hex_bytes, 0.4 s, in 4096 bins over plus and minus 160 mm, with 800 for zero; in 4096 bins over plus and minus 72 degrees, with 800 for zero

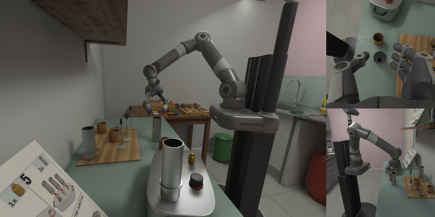R -27 222 866, 19 79 -59, -95 0 -31, 62, tips 0 -44 176, 30 42 178, 0 42 178, -30 42 178. Base. Camera 419, 1 24 97, 100 -4 0

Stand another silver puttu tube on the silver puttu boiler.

6FE80594B800800800967800800800800800800800800800800800800800800800
